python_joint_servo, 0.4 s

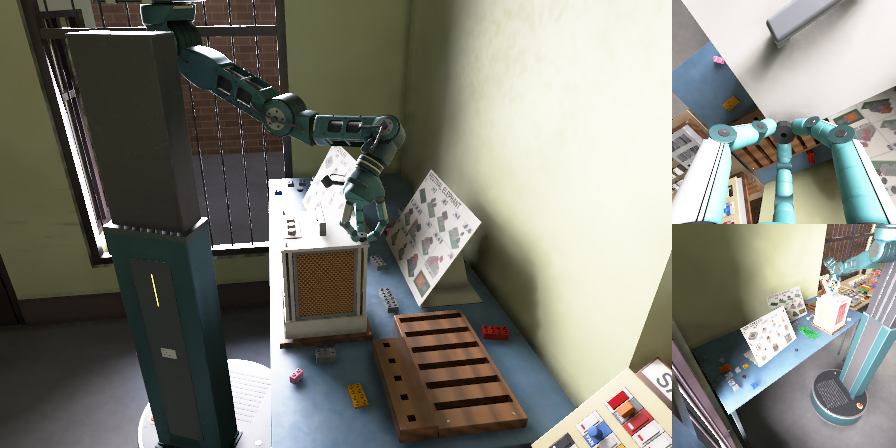R joints 99 57 37 -38 -111 -70, -64 -522 1059, -1 0 -100, 79 -61 -1, 22, tips 0 -19 151, 16 9 151, -17 10 151. Torso joints 828. Base. Camera -1011 -712 1565, 86 23 -44, 26 -97 -1
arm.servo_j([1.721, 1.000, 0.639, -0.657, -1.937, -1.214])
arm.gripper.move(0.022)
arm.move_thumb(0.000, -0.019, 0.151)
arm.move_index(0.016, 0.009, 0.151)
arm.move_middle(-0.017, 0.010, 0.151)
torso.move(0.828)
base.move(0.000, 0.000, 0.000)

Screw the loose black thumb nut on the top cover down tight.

arm.servo_j([1.724, 0.996, 0.651, -0.654, -1.930, -1.237])
arm.gripper.move(0.020)
arm.move_thumb(0.000, -0.020, 0.152)
arm.move_index(0.017, 0.009, 0.151)
arm.move_middle(-0.018, 0.010, 0.151)
